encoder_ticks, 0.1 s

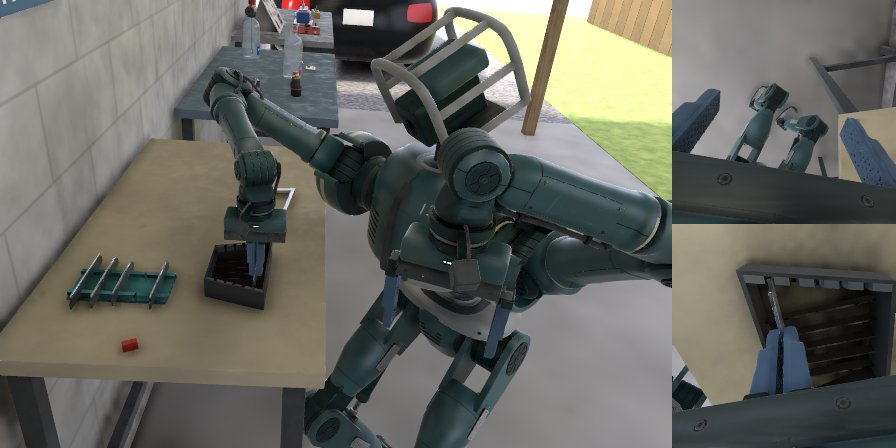R joints 131 45 -115 126 -64 80 21, 340 -163 52, -1 -1 -100, 77 -64 0, 2. L joints 153 50 -123 92 -52 107 -116, 395 300 241, 0 0 -100, 47 -88 0, 110. Torso joints 250. Base. Camera 845 588 656, -60 -64 -48, -75 65 7
3533,2564,738,3477,1321,2954,2291,2,3783,2614,647,3094,1452,3267,732,110,250,0,0,2048

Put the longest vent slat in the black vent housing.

3533,2564,738,3477,1321,2954,2291,17,3783,2614,647,3094,1452,3267,732,110,250,0,0,2048
